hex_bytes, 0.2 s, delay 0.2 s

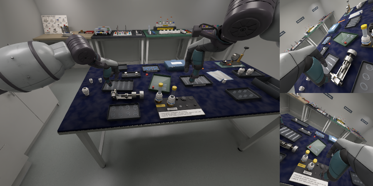R 218 241 419, -3 100 1, 5 -1 100, 37, tips 22 18 153, 21 97 155, 9 55 93. L -158 357 530, -2 100 7, -44 6 -89, 17, tips 21 -32 153, 23 -84 155, 9 -54 93. Base. Head -1 40. Camera 495, 0 65 76, 100 0 0

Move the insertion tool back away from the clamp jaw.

7657B67F3800800800AFE800800800800800800800800800800800800800800800DCC800800800800800800800800800800800800800800
